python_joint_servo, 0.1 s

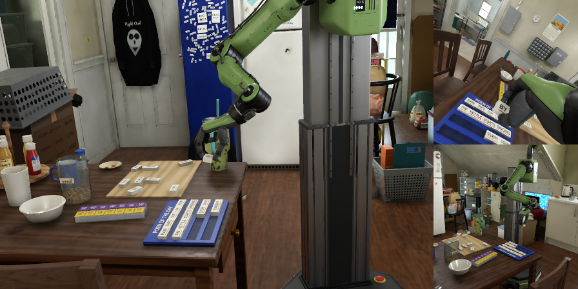R joints -27 49 107 -101 124, 237 -532 235, -3 -24 -97, -30 -92 24, 21, tips 14 29 124, 23 65 125, 7 65 125, -10 42 57. Torso joints 912. Base. Camera 1557 -652 653, -95 11 -28, 13 99 -7
arm.servo_j([-0.471, 0.853, 1.869, -1.766, 2.157])
arm.gripper.move(0.021)
arm.move_thumb(0.014, 0.029, 0.124)
arm.move_index(0.023, 0.065, 0.125)
arm.move_middle(0.007, 0.065, 0.125)
arm.move_ring(-0.010, 0.042, 0.057)
torso.move(0.912)
base.move(0.000, 0.000, 0.000)

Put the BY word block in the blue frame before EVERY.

arm.servo_j([-0.470, 0.853, 1.873, -1.770, 2.157])
arm.gripper.move(0.006)
arm.move_thumb(0.016, 0.042, 0.121)
arm.move_index(0.023, 0.058, 0.124)
arm.move_middle(0.006, 0.059, 0.123)
torso.move(0.885)
